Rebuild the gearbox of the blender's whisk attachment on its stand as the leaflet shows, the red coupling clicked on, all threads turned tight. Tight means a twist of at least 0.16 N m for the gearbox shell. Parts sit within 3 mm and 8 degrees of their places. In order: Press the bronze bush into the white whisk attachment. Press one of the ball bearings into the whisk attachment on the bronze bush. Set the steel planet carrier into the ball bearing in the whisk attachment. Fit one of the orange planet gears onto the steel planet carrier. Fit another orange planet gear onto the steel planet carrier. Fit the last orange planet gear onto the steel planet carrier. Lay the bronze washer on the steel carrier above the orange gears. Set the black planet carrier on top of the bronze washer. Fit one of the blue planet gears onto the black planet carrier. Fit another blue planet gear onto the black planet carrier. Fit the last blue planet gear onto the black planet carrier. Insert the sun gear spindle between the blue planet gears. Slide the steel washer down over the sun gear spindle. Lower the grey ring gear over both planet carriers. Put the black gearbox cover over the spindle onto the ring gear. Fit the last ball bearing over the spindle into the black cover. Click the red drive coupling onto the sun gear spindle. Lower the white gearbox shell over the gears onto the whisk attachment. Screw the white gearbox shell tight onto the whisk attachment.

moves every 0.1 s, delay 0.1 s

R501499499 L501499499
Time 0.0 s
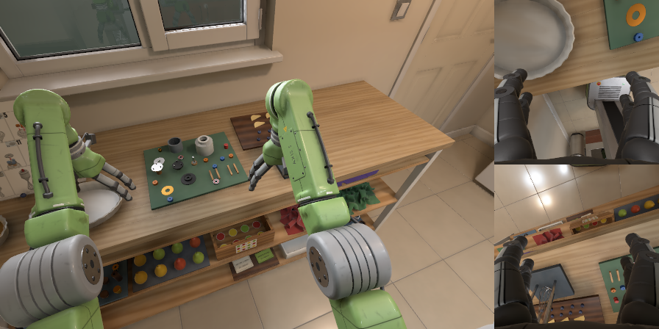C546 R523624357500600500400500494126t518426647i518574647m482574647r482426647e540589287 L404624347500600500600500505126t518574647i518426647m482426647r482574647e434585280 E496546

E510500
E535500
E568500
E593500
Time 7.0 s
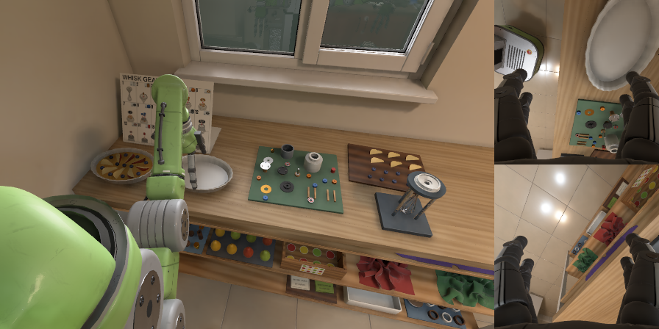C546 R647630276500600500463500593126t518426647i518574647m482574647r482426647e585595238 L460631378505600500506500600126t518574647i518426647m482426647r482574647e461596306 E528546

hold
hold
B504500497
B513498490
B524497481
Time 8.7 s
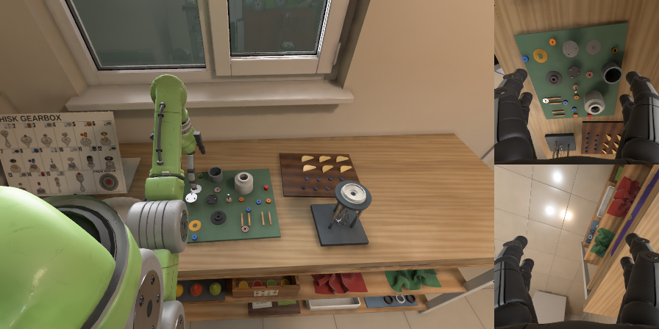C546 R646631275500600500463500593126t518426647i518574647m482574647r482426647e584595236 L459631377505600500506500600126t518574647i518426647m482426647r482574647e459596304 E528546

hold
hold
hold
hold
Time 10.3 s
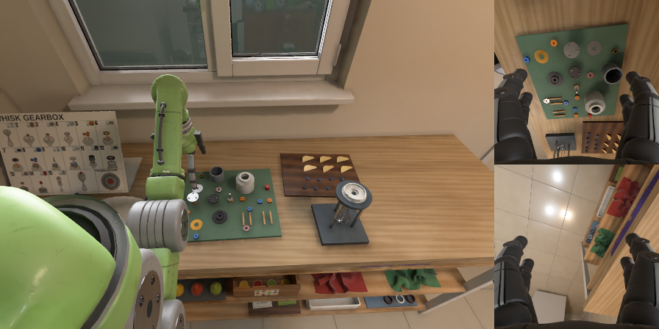C546 R647630276500600500463500593126t518426647i518574647m482574647r482426647e585595238 L460631378505600500506500600126t518574647i518426647m482426647r482574647e461596306 E528546

L500504504500497500500t500497500i500504500m500504500r500497500
L500508510500492499500t500491500i500509500m500509500r500491500
L500509513500482498500t500488500i500512500m500512500r500488500e499502510
Re501501501 L500510514501473498500t500490500i500511500m500511500r500489500e499496506
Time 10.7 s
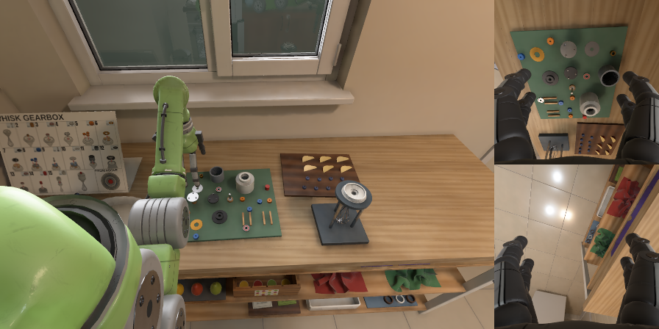C546 R647631276500600500463500593126t518426647i518574647m482574647r482426647e585595238 L460634382507600500492500600114t518565647i518435647m482435647r482565647e460597309 E528546

L499511514501469498500t500493500i500511500m500511500r500489500
L498511515502467498500t500495500i500511500m500511500r500489500
L498511514502467498500t500495500i500511500m500511500r500489500
L498511515502467497500t500494500i500511499m500511499r500489500
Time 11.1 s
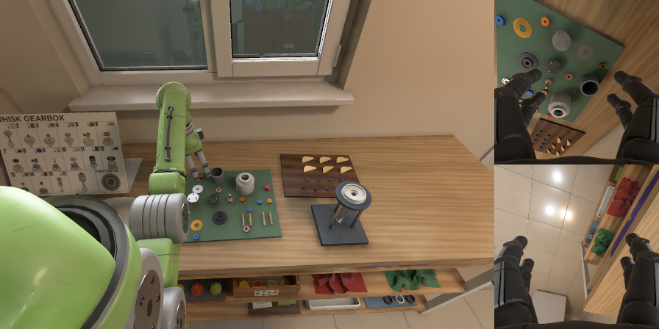C546 R647631276500600500463500593126t518426647i518574647m482574647r482426647e585596238 L460639388508600504451500587094t518557647i518447647m482447647r482553647e460597311 E528546

L497511514503467498500t500492500i500511494m500511494r500489495
L496512513503467498500t500492499i500512489m500512489r500489490
L496511513503467498500t500491499i500513486m500513486r500488485
L496511513503466499500t500491495i500511490m500511490r500489489
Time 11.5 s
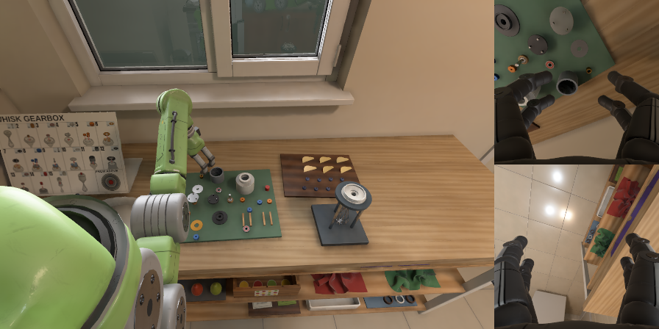C546 R647631276500600500463500593126t518426647i518574647m482574647r482426647e585596238 L458645395508599511415501552068t518548646i518463639m482463639r482538640e459599312 E528546

L496511512503467500500t500491491i500510494m500510494r500489493e503508503
L496511511503467500500t500491488i500509498m500509498r500490498e503508502
L495511510503467500500t500489489i500506499m500506499r500494499e503505503
L495511510504466500500t500490493i500505500m500505500r500495500e504503504
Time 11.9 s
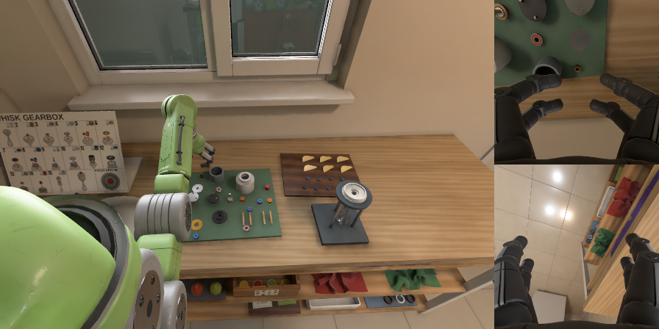C546 R647630276500600500463500593126t518426647i518574647m482574647r482426647e585595238 L456649401499598518400500497040t518533634i518476631m482476631r482524631e460601314 E528546

L495512509504466501500t500492497i500504500m500504500r500496500e504502505
L496512508503467501500t500493499e505501506
L496513507503467501500t500494500e505500508
L496512506503467502500e505499509
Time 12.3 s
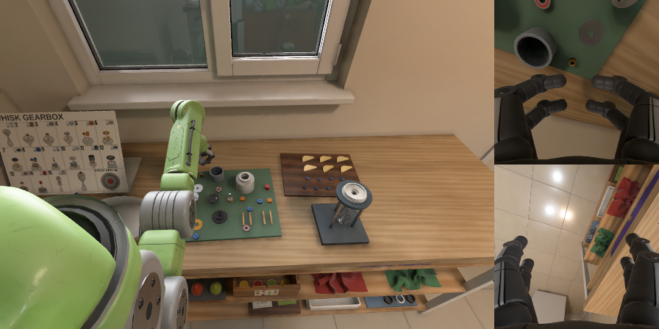C546 R647630276500600500463500593126t518426647i518574647m482574647r482426647e585595238 L454655405488597519415500448027t518523631i518480631m482480631r482520631e462601316 E528546

L497511504502470502500t500499499i500504499m500504499r500497499e505498510
L498511502502475501500t500493496i500513494m500513494r500487494
L499512501501486501500t500499499i500502499m500502499r500498499
L500512501501495500500t500500502i500496502m500496502r500504502
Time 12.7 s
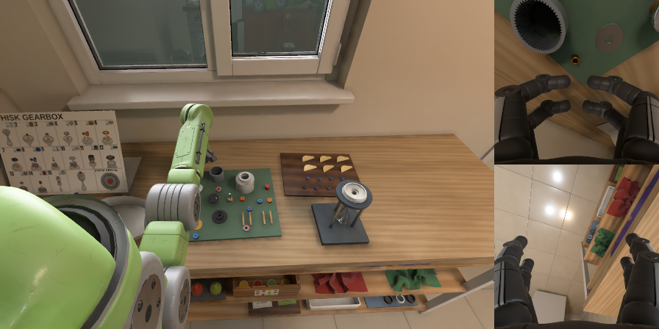C546 R647630276500600500463500593126t518426647i518574647m482574647r482426647e585595238 L453660407480597516438500422014t518518628i518487628m482487628r482513628e464600319 E528546

L499507500t500502502
L499502499
hold
Li500499500m500499500
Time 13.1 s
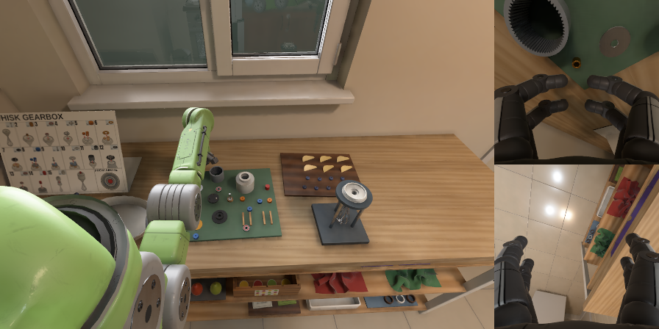C546 R647630276500600500463500593126t518426647i518574647m482574647r482426647e585595238 L453663407480597516439500420022t518520630i518481631m482481631r482519631e464602320 E528546

hold
L501503500
L501506500
L500508499
L500509499
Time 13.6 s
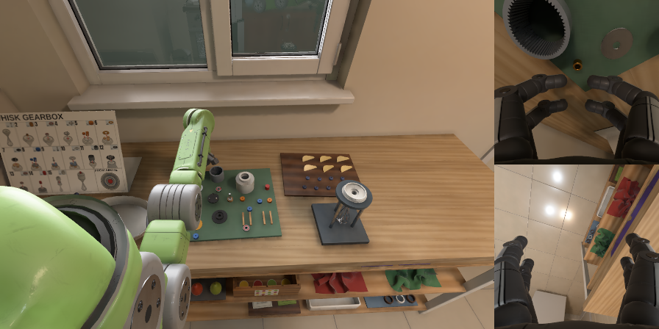C546 R647630276500600500463500593126t518426647i518574647m482574647r482426647e585595238 L453664408480597516439500421023t518520630i518481631m482481631r482520631e464602320 E528546

L500509499
L500507499
L500506498
L500504499
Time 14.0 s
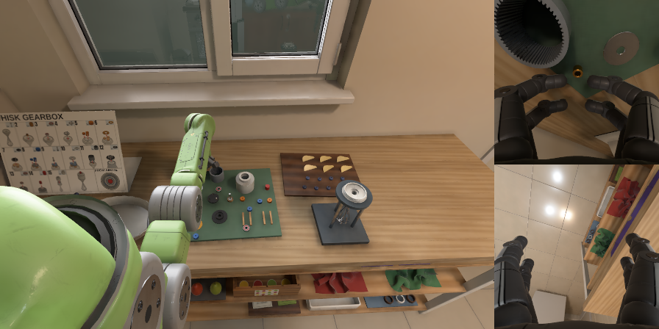C546 R647630276500600500463500593126t518426647i518574647m482574647r482426647e585595238 L453669408480597516439500421023t518520630i518481631m482481631r482520631e464604320 E528546

L500503499
L500502499
hold
hold
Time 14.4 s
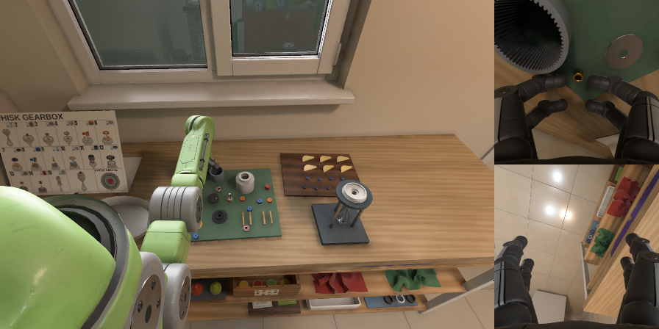C546 R647630276500600500463500593126t518426647i518574647m482574647r482426647e585595238 L453670408480597516439500421023t518520630i518481631m482481631r482520631e464604320 E528546

hold
Lt500495500i500505500m500505500r500495500
hold
Lt500496500i500505500m500505500r500495500
Lt500497501i500505500m500505500r500495500
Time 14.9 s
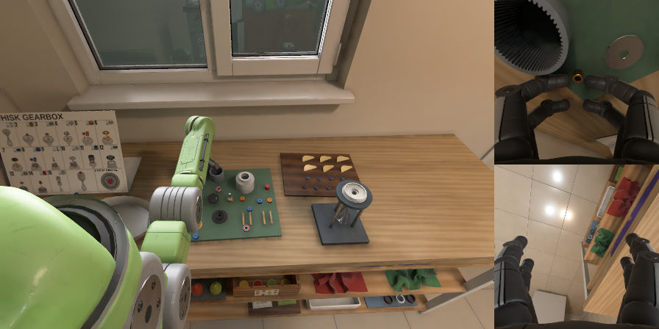C546 R647630276500600500463500593126t518426647i518574647m482574647r482426647e585595238 L453670408480597516439500421015t518515630i518485631m482485631r482516631e464604320 E528546

Li500505500m500505500r500495500
Lt500497500i500505500m500505500r500495500
Lt500496500i500505500m500505500r500495500
Lt500500499i500501500m500505500r500495500
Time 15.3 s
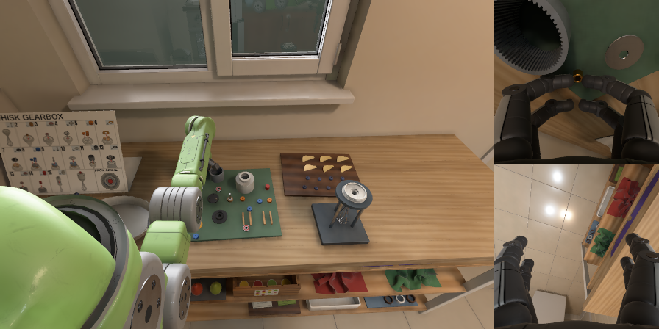C546 R647630276500600500463500593126t518426647i518574647m482574647r482426647e585595238 L453670408480597516439500421008t518513631i518489631m482490631r482510631e464604320 E528546

Lm500505500r500495500
Lt500498498i500505497m500502498r500498498
Lt500495498i500508496m500504496r500495496
Lt500493497i500510495m500507495r500493495
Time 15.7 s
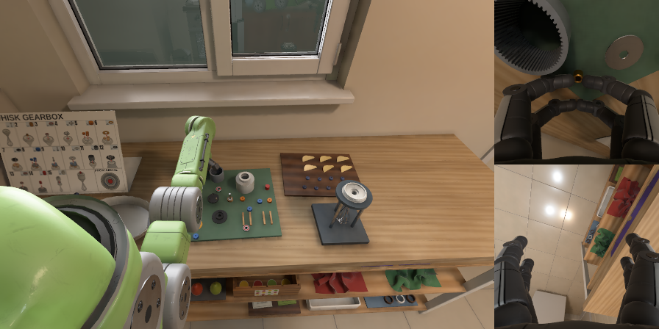C546 R647630276500600500463500593126t518426647i518574647m482574647r482426647e585595238 L453670408480597516439500421007t518513631i518490631m482493631r482507631e464604320 E528546

Lm500506496r500494496
Lt500493496i500511494m500507496r500493496
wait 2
L500489499500502500500
L501478499500505500500
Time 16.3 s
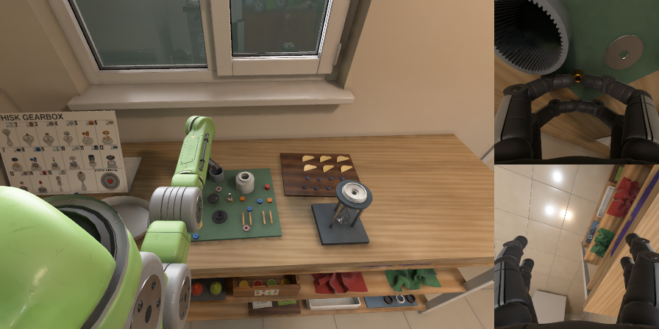C546 R647630276500600500463500593126t518426647i518574647m482574647r482426647e585595238 L453670408480597516439500421007t518513631i518490632m482494629r482506629e464604320 E528546

L507466497500511500500
L515459495500518500500
L527461491500523500500
L537467486500524500500
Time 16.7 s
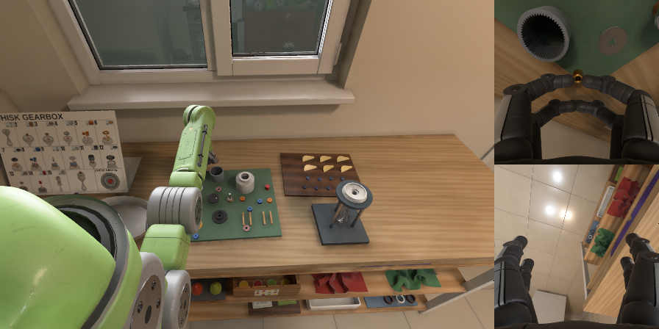C546 R647630276500600500463500593126t518426647i518574647m482574647r482426647e585595238 L457657407483597519427501432007t518513631i518490632m482494629r482506629e465601317 E528546

L544475483499524500500
L547481482499524500500
L549485482500524500500
L549486481500524500500
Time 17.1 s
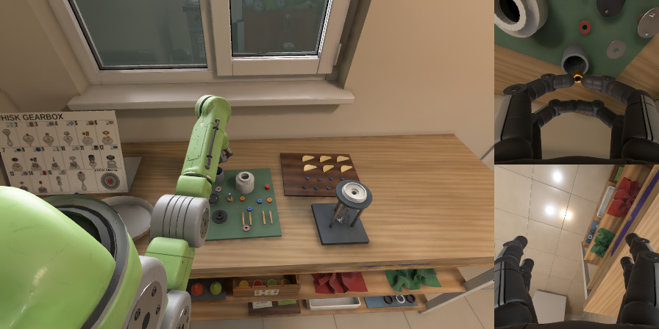C546 R647630276500600500463500593126t518426647i518574647m482574647r482426647e585595238 L478645400491596525406500467007t518513631i518490632m482494629r482506629e471600308 E528546

L548486481499524500500
L547485481499523500500
L548485480499523499500
L548485480499524499500
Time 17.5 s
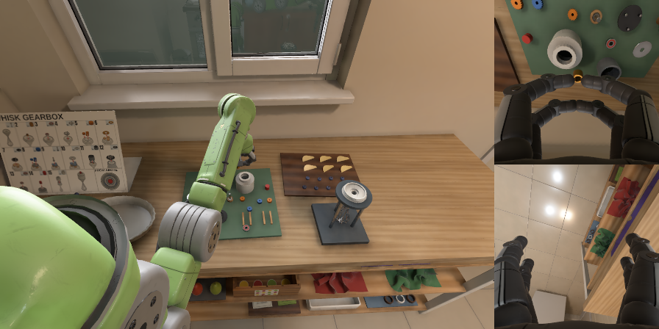C546 R647630276500600500463500593126t518426647i518574647m482574647r482426647e585595238 L496639393499596526400499497007t518513631i518490632m482494629r482506629e475599305 E528546

L547486480500524500500
L547486480500523500500
L546486479499523499500
L546485479499523499500
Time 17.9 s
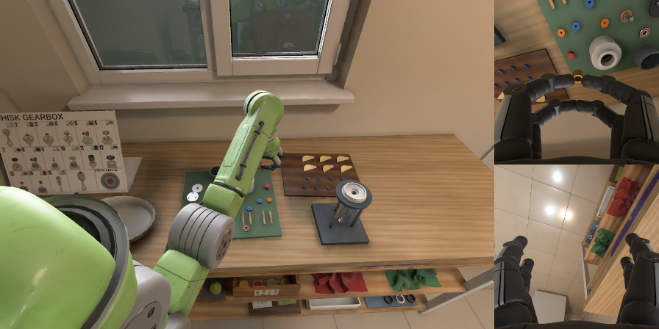C546 R647630276500600500463500593126t518426647i518574647m482574647r482426647e585595238 L518633384508597525406499533007t518513631i518490632m482494629r482506629e481597302 E528546

L546485479500523499500
Re501499501 L545486479500523500500e518495503
L546487479500523500500
L546488478500523499500
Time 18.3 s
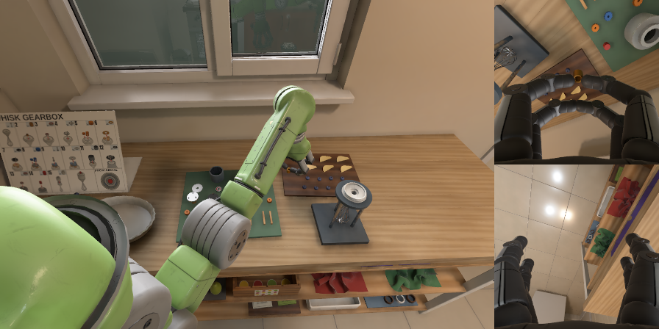C546 R647630276500600500463500593126t518426647i518574647m482574647r482426647e585595238 L542626373517597520426499567007t518513631i518490632m482494629r482506629e491593302 E528546

L546489477499524499500
L546491477499523499500
L546495477500523499500
L545498478500522499500
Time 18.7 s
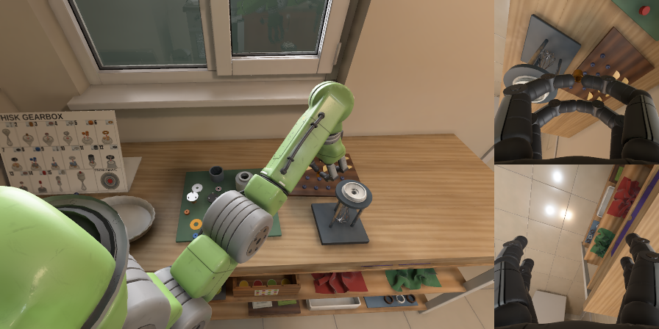C546 R647630276500600500463500593126t518426647i518574647m482574647r482426647e585595238 L560622365522597513450500587007t518513631i518490632m482494629r482506629e498589303 E528546

L541501480500514499500
L535504483
L525505488
L515504493
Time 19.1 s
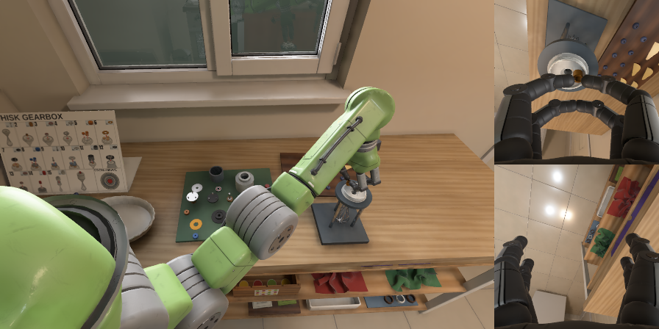C546 R646630276500600500463500593126t518426647i518574647m482574647r482426647e585595238 L579623356524597507470500595007t518513631i518490632m482494629r482506629e508587303 E528546

L506502496
hold
hold
hold
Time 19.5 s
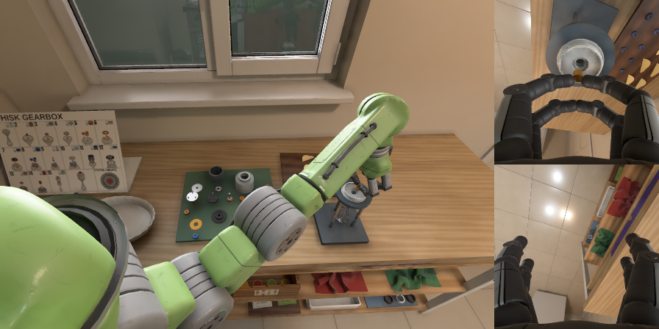C546 R646630276500600500463500593126t518426647i518574647m482574647r482426647e585595238 L584625354525597508470500595007t518513631i518490632m482494629r482506629e510587302 E528546

hold
hold
L498499500
hold
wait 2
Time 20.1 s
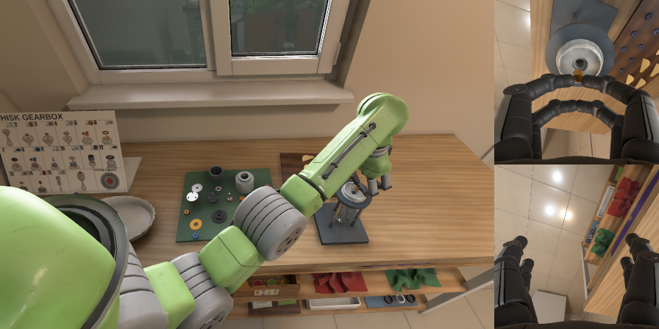C546 R646630276500600500463500593126t518426647i518574647m482574647r482426647e585595238 L583624354525597508469500595007t518513631i518490632m482494629r482506629e510587302 E528546

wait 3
L496500500
L493501500
L494503500
L497505500
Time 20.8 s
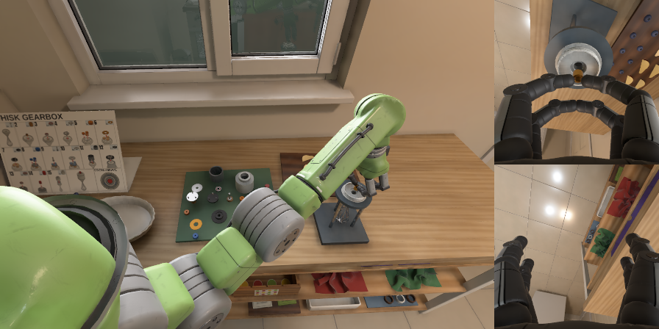C546 R646630276500600500463500593126t518426647i518574647m482574647r482426647e585595238 L582625354525596508469500595007t518513631i518490632m482494629r482506629e509588302 E528546

L498506500
L499505499
L499503499
L498502499
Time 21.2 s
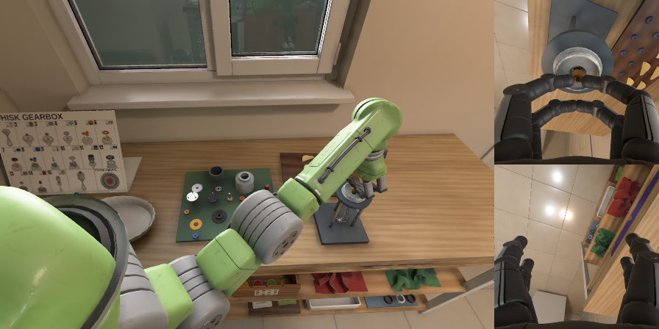C546 R646630276500600500463500593126t518426647i518574647m482574647r482426647e585595238 L582628354525597508469500595007t518513631i518490632m482494629r482506629e509589302 E528546

L498500500
hold
hold
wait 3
Lt500493497i500512493
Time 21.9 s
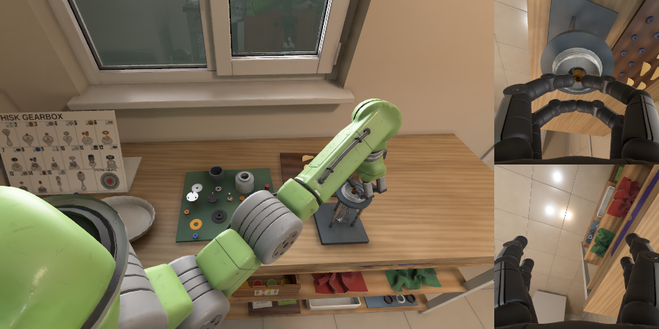C546 R646630276500600500463500593126t518426647i518574647m482574647r482426647e585595238 L582628354525597508469500595007t518513631i518490632m482494629r482506629e509589302 E528546

hold
hold
L499500499
L499501498
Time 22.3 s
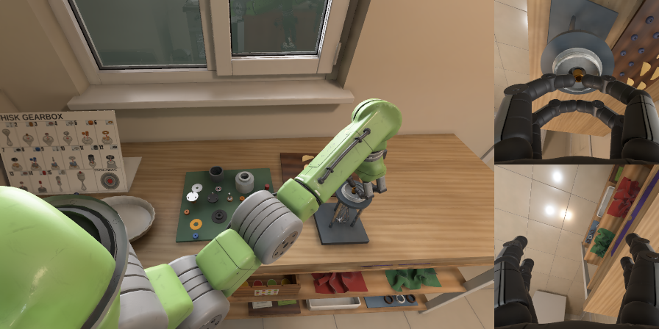C546 R646630276500600500463500593126t518426647i518574647m482574647r482426647e585595238 L582628354525597508469500595007t518513633i518490631m482494629r482506629e509589302 E528546

L499501499
L499501499
hold
L498501499t500492494i500510494
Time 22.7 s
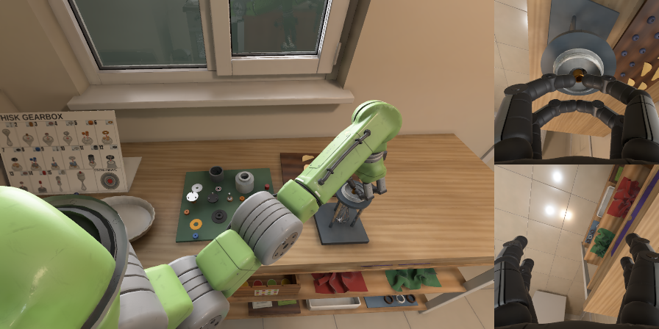C546 R646630276500600500463500593126t518426647i518574647m482574647r482426647e585595238 L582629354525597508469500595007t518513633i518491631m482494629r482506629e509590302 E528546

L498502500
L499502500
hold
hold
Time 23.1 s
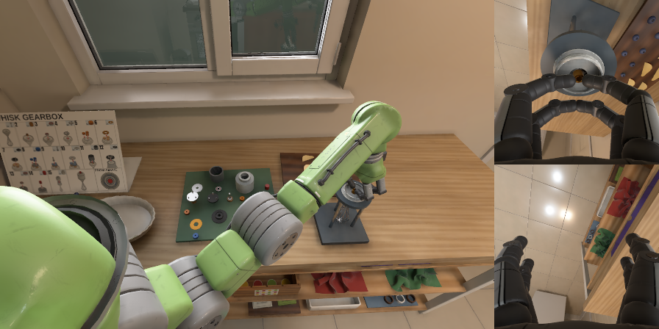C546 R647630276500600500463500593126t518426647i518574647m482574647r482426647e585595239 L583629354525597508469500595007t519514632i518491631m482494629r482506629e509590302 E528546

L498502500
Li500509495
hold
hold
L498499500
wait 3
Lt500495497i500506498m500504498r500496498
Lt500499500i500501500m500501500r500499500
Lt500501500i500499500m500499500r500501500
Lt500502500i500498500m500498500r500502500
L499500499t500503500i500497500
